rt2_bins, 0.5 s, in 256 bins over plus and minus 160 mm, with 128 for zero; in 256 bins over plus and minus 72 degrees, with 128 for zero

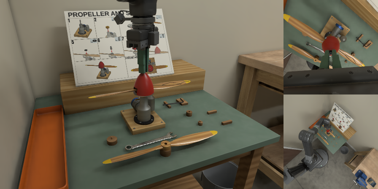R 585 194 205, 0 0 -100, 64 -77 0, 7. Base. Camera 17 411 396, 85 -32 -42, -35 -94 -1

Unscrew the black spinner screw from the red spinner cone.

0 127 128 128 128 128 190 255 128 128 128
